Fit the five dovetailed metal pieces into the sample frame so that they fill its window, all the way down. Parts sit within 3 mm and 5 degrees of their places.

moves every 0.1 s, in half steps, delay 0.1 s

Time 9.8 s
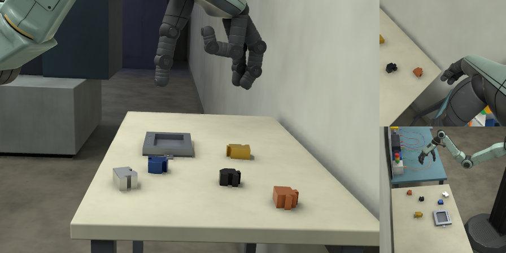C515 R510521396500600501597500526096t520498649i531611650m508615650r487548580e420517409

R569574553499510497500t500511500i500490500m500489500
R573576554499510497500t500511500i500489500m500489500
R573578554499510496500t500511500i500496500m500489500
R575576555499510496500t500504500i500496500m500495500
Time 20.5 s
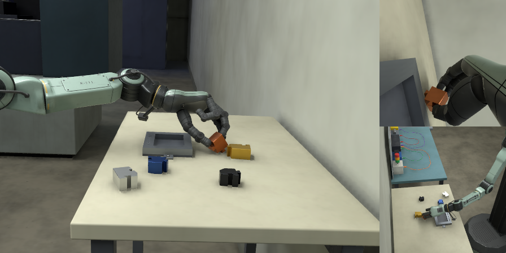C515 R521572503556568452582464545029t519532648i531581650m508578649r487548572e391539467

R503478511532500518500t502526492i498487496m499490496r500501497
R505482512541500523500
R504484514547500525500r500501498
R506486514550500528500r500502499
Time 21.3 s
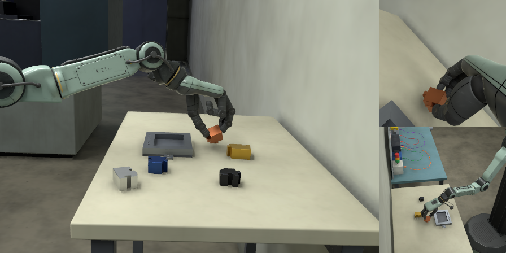C515 R521569511524597507593475526028t519532648i530580650m508578649r487552568e403534462

R507502511550502528500
R507504511550500526500
R508506509550500526500
R505510506543502524500
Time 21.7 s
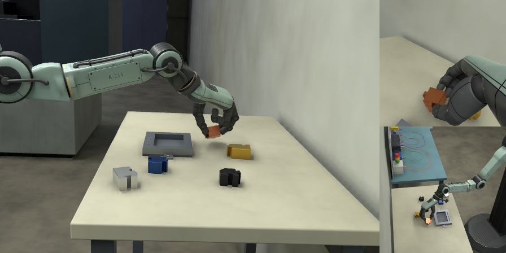C515 R522570516504590543598487518028t519532648i530580650m508578649r487552568e409531457

R503512503536502520500
R501514503527500515500
R502514501516500509500t502526492i499488497r499500499
R502508501
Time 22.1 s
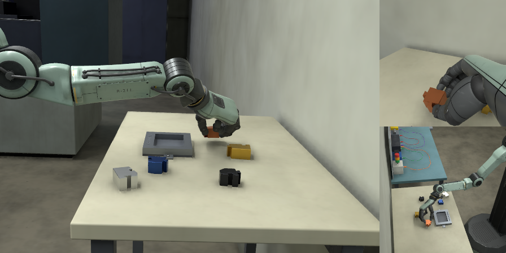C515 R522572518492578563599497516028t519532648i530580650m508578649r487552568e413528454

hold
hold
hold
R499498497502500501500
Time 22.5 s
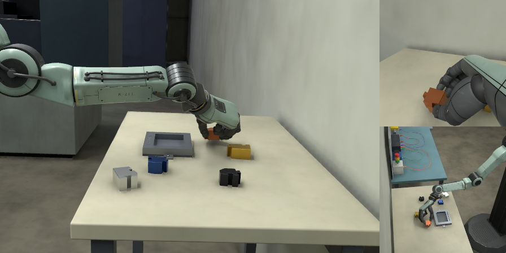C515 R522573518492577564599497516028t518532648i530580650m508578649r486551567e414528454

hold
R501502498504500501500
R501506498506500502500
R501510498508500502500
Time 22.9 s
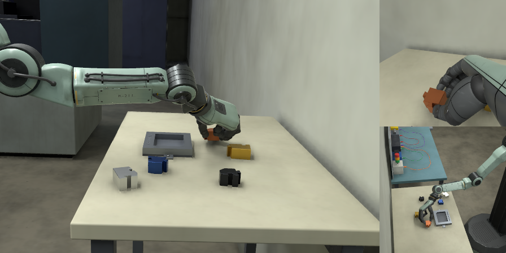C515 R522574518491575566599498516028t518532648i530580650m508578649r486551567e414527454

R501510498510500503500
R501508496508502502500
R501504498506500502500
hold
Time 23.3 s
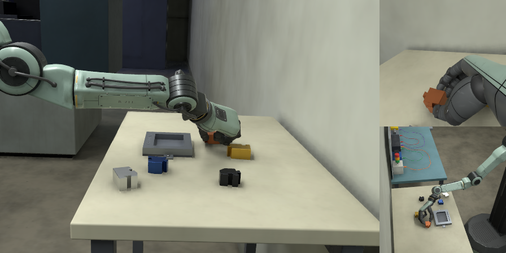C515 R522577517489571570599499516028t518532648i530580650m508578649r486551567e415526453

hold
hold
R498500499t502520495i499491498m500493498
Rt501507498i500497499m500497499
Rt500499500i500501500m500501500
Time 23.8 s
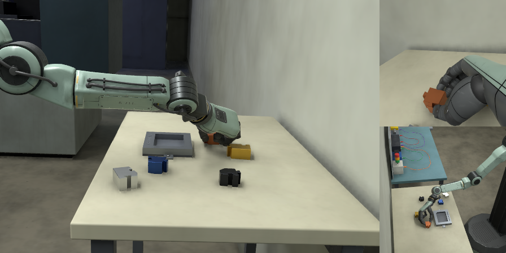C515 R522577517489571570599499516029t518532648i530581650m508578649r486551567e415526453

hold
Rt500499500i500501500m500501500
Ri500501500
Rt501498500i500503500m500503500
Rt501493500i500506500m500507500r500499504
Rt502489500i500509500m500510500r500499506
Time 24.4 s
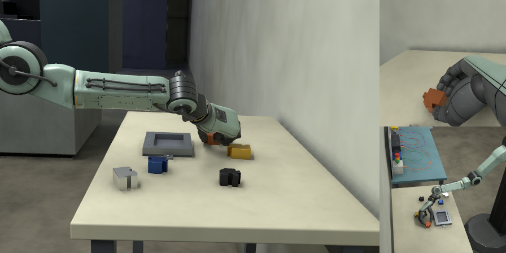C515 R522577517489571570599499516035t518529648i530584650m508581650r486551567e415526453

Rt502487500i500510500m500512500r500499507
Rt501492500i500508500m500510500r501499507
Rr501499506
Rr501498505
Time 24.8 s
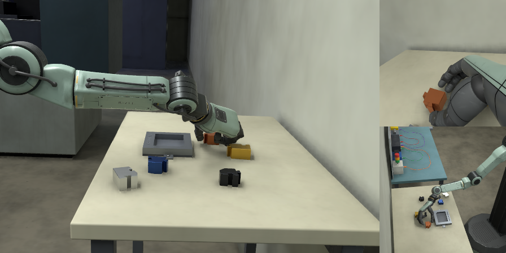C515 R522577517489571570599499516059t519516648i530595650m508595650r486550576e415526453

Rr500499503
hold
hold
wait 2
R500496500497500501500
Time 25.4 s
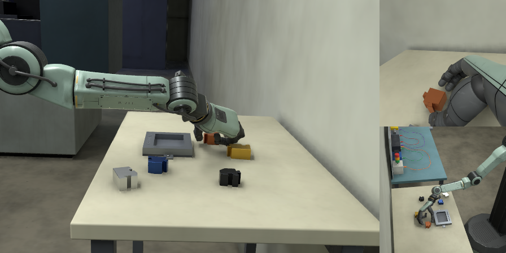C515 R522577517489571570599499516061t519516648i530596650m508596650r487548580e415526453

R499484502492502500500
R499472504486502498500
R498472508472502495500
R497476510460502494500
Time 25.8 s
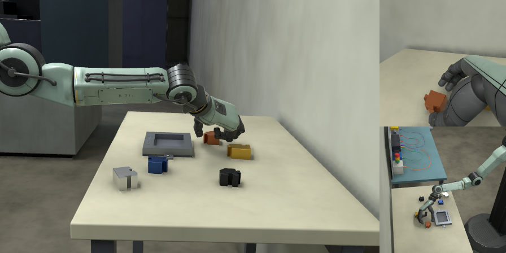C515 R522572518491579561599499515061t519516648i530596650m508596650r487548580e414527455

R495480515454504494500
R497482518450504493500
R496484520448504492500
R495486522450504493500
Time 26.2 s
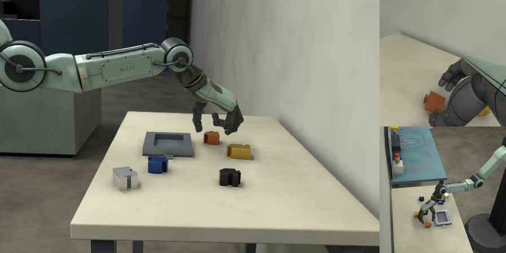C515 R521569520498596529599499512061t519516648i530596650m508596650r487548580e413525465

R495488522454502492500
R497490518464502495500
R496496511474502496500
R498498506486500498500
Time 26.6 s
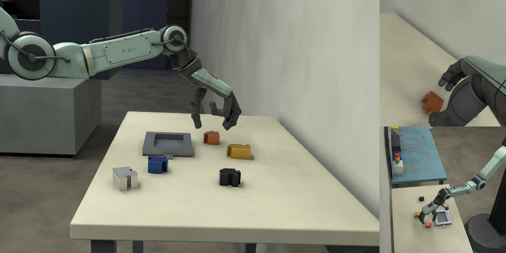C515 R521567522502600502599497510061t519516648i530596650m508596650r487548580e414521474

hold
hold
R497516501
R499534502500498500500
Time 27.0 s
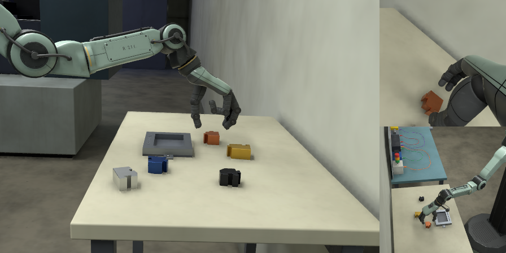C515 R520569522503600501599497510061t519516648i530596650m508596650r487548580e414521474

R499536502
R500528500
R498516499
hold
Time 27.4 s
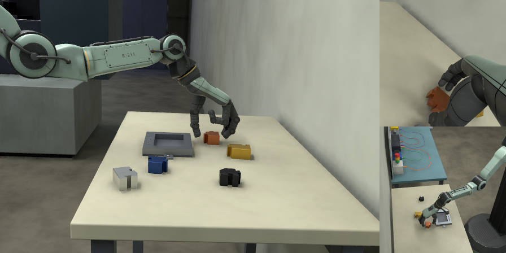C515 R520575522502600500599498511061t519516648i530596650m508596650r487548580e413521474

hold
Rt500504500i500497500m500497500
Rt500508500i500493500m500493500
Rt500510500i500490500m500490500
Rt500511500i500489500m500489500
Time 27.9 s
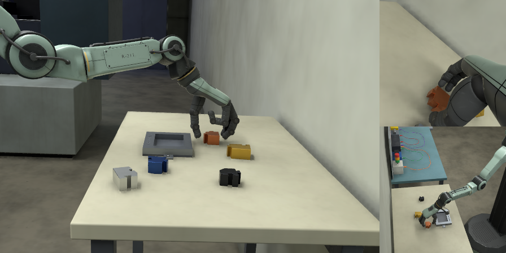C515 R520575522502600501599497511052t519521649i530591650m508592650r487548580e413521474

Rt500510500i500489500m500489500
Rt500505500i500500499m500495500
Rt500503499i500496499m500499499
Rt501514497i499492498m500495498r500500497
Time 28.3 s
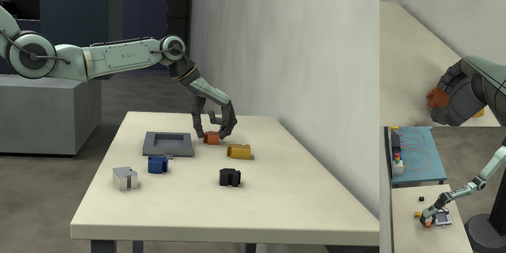C515 R520575522503600501599497511041t519526649i531586650m508584650r487548580e413521474

Rt502524494i499486497m500490496r500500496
Rt503526493i498485497m500488496
R500498500t503527493i498484497m500487496r500500497
R500494500r500500497
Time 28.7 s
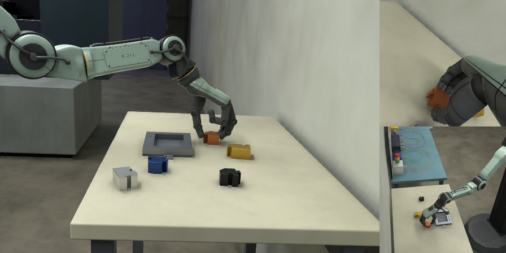C515 R520575522502600501599497511038t519527648i531585650m508584650r487549576e413521474

R500484500500498500500r500500497
R500470500500492500500r500501497
R500460500500480500500i499485496r500501497
R496458499500466500500
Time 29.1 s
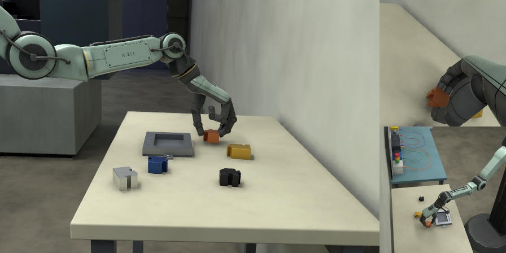C515 R520571523502600500599498516038t519527649i531585651m508583650r487549572e413522473

R491460495500454500500r500501497
R480464491500446500500
R469470490502442501500
R462480486502440501500r500501498
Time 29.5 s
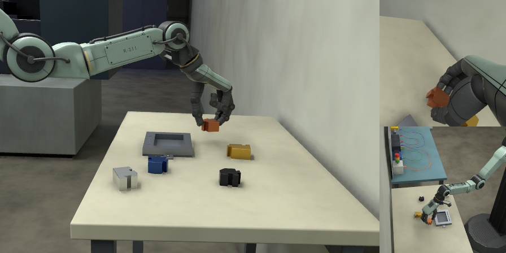C515 R517564522502600501587498550038t519527649i531584650m509583650r487550569e414524468

R459488485502440501500
R456494486501440503500
R458496487499440502500
R458500487499440502500
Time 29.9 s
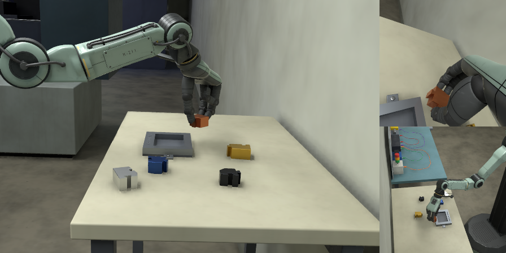C515 R508562519502600502556497583038t519527649i531584650m509583650r487551567e415525462

R458504487501440503500
R458506487501440503500
R462510488501446503500
R471512491501454503500
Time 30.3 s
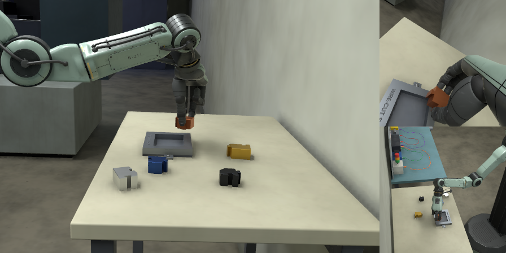C515 R499563516501600503514497599038t519527649i531584650m509583650r487551567e418522460

R482514492499462502500t504528492r500501500
R489514496499472502500
R494508498499482502500
R498500499
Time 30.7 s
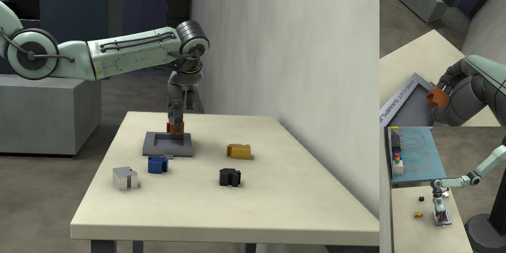C515 R495567515500600503488497599038t520527649i531585650m509583650r487552567e422518460

hold
hold
R502502501501502503500
R502506501501504503500
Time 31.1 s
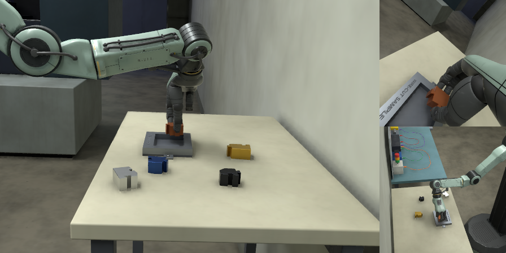C515 R495567515499600503486497599038t520527649i531585650m509583650r487552567e422517461

R502508501
R500508500
R500508500
R500510500
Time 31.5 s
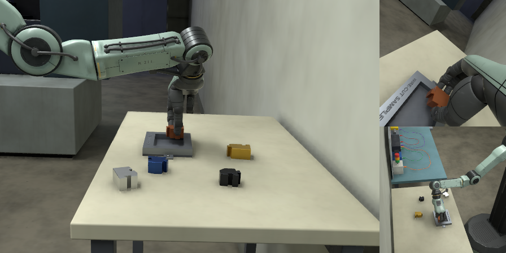C515 R495570515499600503488497599038t520527649i531585650m509583650r487552567e422518461

R499510502
R501508503
Rt504527493
R500498500
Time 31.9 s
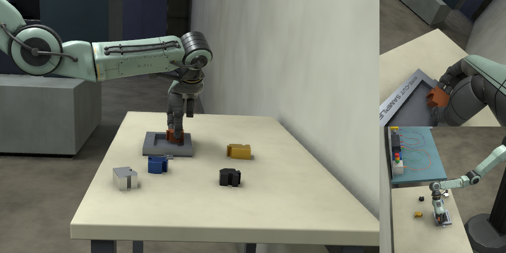C515 R496573515498600503488497599038t520527649i531585650m509583650r487552567e423517461

hold
hold
R498500499t502514497i499492498m499494498
Rt499500500i500499500m500500501
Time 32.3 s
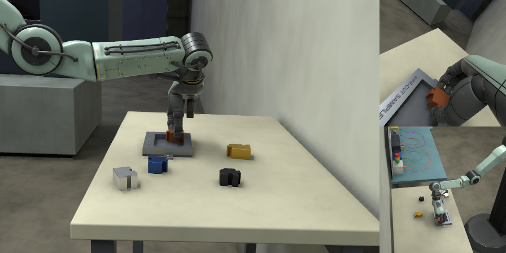C515 R496573515499600503488497599038t521527649i531585650m509583650r487552567e422517461

R500498500t500499500i500501500m500501500
hold
R500498500t500501500i500501500m500501500
Rt500500499i500501500m500501500
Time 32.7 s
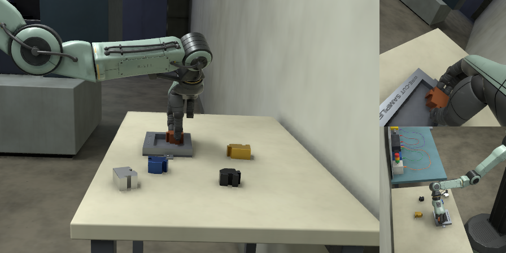C515 R496572515499600503488497599043t520524649i532586650m509584650r487552567e422517461

Rt500496500i500505500m500505500r500500501
Rt500493500i500507500m500509500r500498505
Rt499492500i499507500m500509500r500499506
Rt499496500r500499506
Rt499499500r500499506
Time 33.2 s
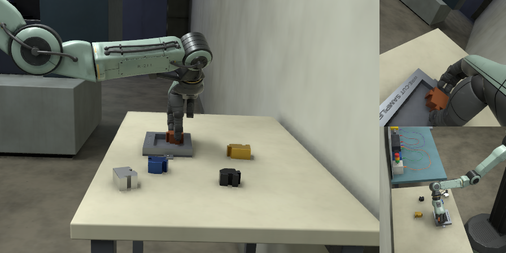C515 R496572515499600503488497599057t520517649i531593651m509593650r487551572e422517461

Rt500501500r500498505
Rr500498505
Rt500501500
hold
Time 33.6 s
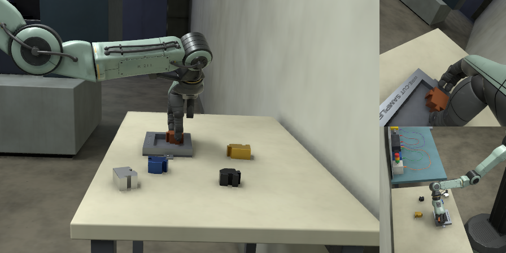C515 R496572515499600503488497599058t520517649i531594651m509594650r487549579e422517461

hold
R501488498500502500500
R502468494500504500500
R504462487500516500500
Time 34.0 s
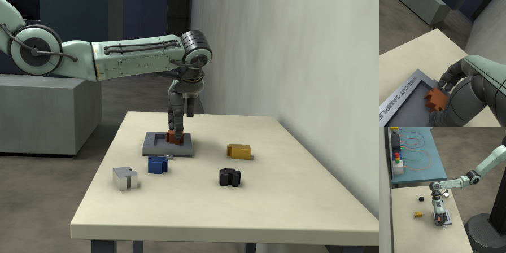C515 R496569515499600503489497599058t520518649i531594651m509594650r487548580e422518460

R510470476500536500500
R515482465499552502500
R520488458500562500500
R521492454500564500500
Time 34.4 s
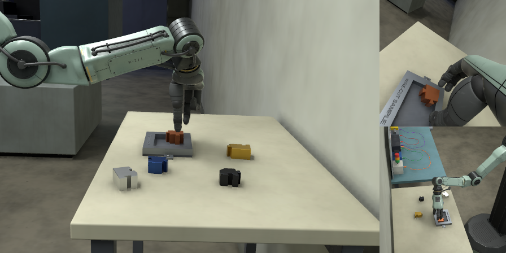C515 R499564508500600503526497597058t519518649i531594651m509595650r487548580e415526456

R519494454500564500500
R519496454500564500500
R521500452498566499500
R521500452498566499500
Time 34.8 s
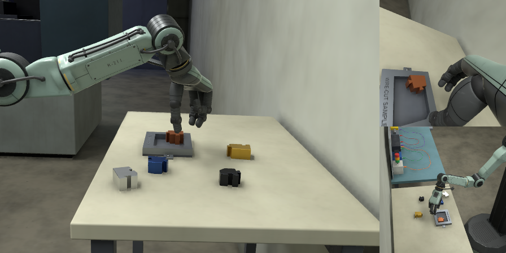C515 R504563497501600503569497573058t519518649i531594651m509595650r487548580e406534453

R521500454499564497500
R521500454499564497500
R521502454498564499500
R523502455498566499500
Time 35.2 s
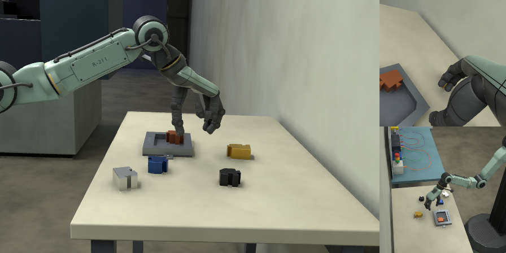C515 R508563487503600503595497531058t519518649i531594651m509595650r487548580e401537453

R523502455497566501500
R521502454496564501500
R521500454496564499500
R523500455498566499500
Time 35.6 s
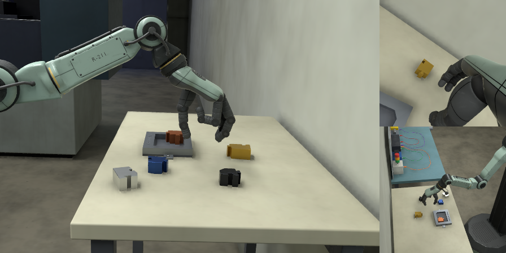C515 R513563476503600501598497482058t519518649i531594651m509595650r487548580e403536455

R521502454497566501500
R521502454497564501500
R523502455497564501500
R523502453497566501500
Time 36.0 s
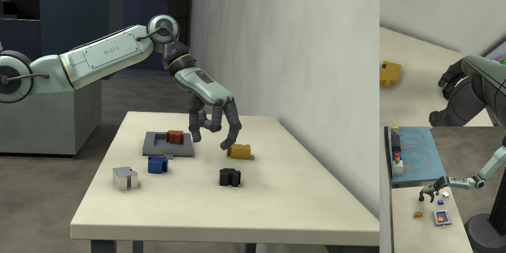C515 R518564466503600500578498437058t519518649i531594651m509595650r487548580e410529458

R523504453496566501500
R520504458497560501500
R516504463497554501500
R515504465497548501500
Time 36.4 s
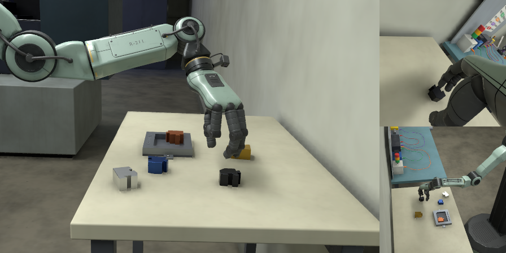C515 R522565456502600498541497409058t520518649i531594651m509595650r487548580e422517461

R513504471499540502500
R512504476499534502500
R510504480500530500500
R507504485500524500500
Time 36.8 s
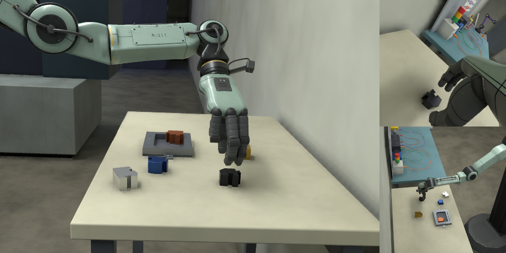C515 R525566451500600498514498401058t520518649i531594651m509595650r487548580e433503461

R503506490500516500500
R504506495498512499500
R501506496500510500500
R501502498500506500500
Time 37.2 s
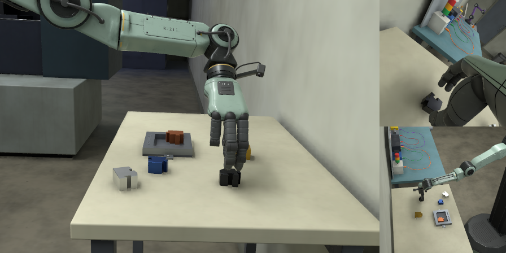C515 R526567449500600497503497400058t520518649i531594651m509595650r487548580e439491462

hold
hold
hold
hold
Re500504500
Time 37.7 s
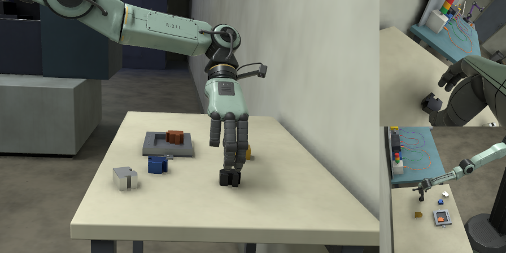C515 R526567449500600497502497400058t519518649i531594651m509595650r487548580e440489462

R500498500e496518499
Re494532498
Re492536498
Re494536498
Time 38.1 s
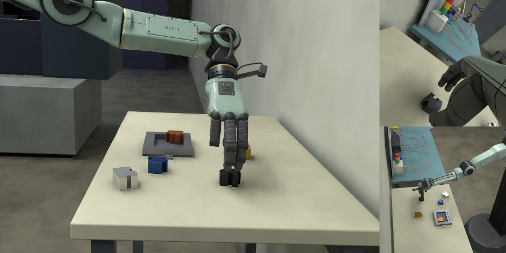C515 R526567449500600497502497400058t519518649i531594651m509595650r487548580e439494462

Re496534499
Re496530499
R500500500e498526499
Re500520500
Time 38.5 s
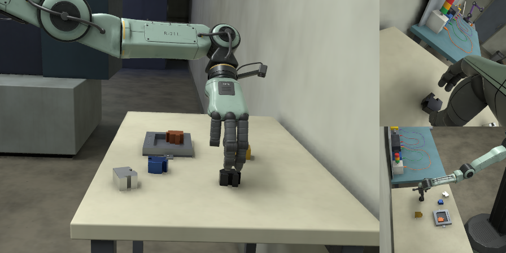C515 R526567449500600497502497400058t519518649i531594651m509595650r487548580e437501461

Re500516500
R500500500
hold
hold
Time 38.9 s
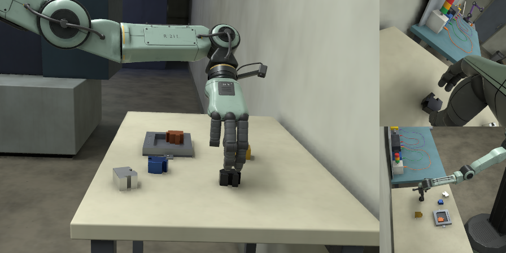C515 R526567449500600497503497400058t519518649i531594651m509595650r487548580e437503461

hold
R500518500
R500534500
R500536500
R500528500502500501500e514480502
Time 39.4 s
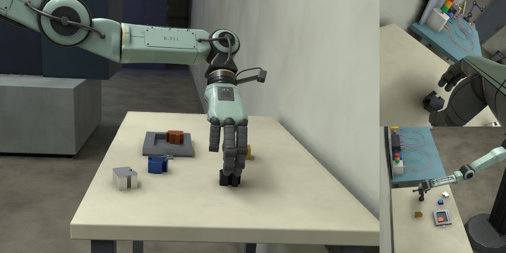C515 R526572449500600497502497400058t519518649i531594651m509595650r487548580e438501462

R500516500
R500504500500500500500
hold
hold
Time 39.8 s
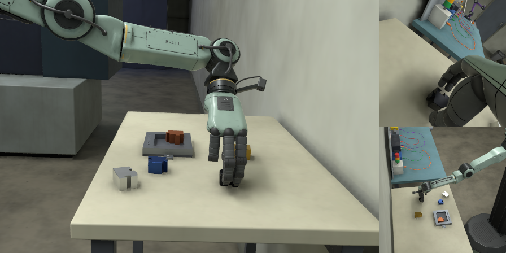C515 R526575449500600497502497400058t519518649i531594651m509595650r487548580e440498462

Rt500502500i500497500m500497500
Rt500505500i500494500m500494500
Rt500509500i500490500m500491500
Rt500511500i500489500m500489500
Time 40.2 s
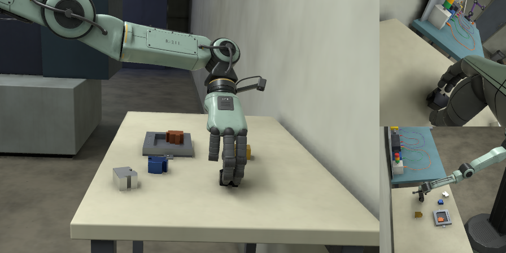C515 R526575449500600497502497400048t520522649i531589651m509589650r487548580e439498462

Rt500511500i500489500m500489500
Rt500510500m500489500
Rt500499500i500499499m500494499
Rt500505498i499494498m499497498
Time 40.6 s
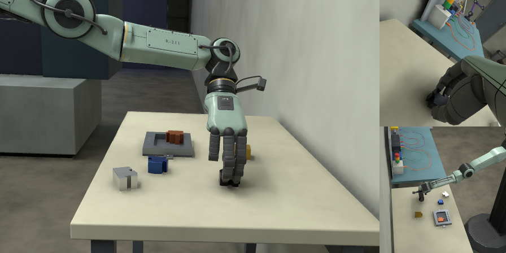C515 R526575449500600497502497400032t519529650i531582651m509579651r487548580e439498462

Rt501515496i499489497m499494497r500500497
Rt502526493i498485497m499490496r500500496
Rt503529492i498485496m499488496
R500496500i498485496r500500497
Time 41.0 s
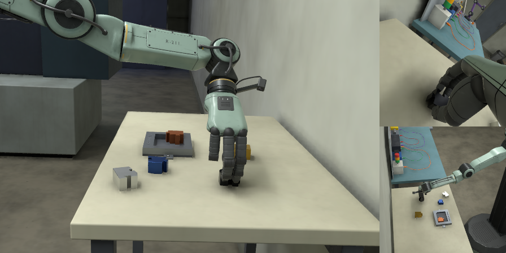C515 R526575449500600497502497400030t519530649i531580650m508578650r487548576e439498462

R500492500m500488495r500500497
R502482501500496500500r500500497
R500472500500490500500r500501497
R497470501500486500500r500501497
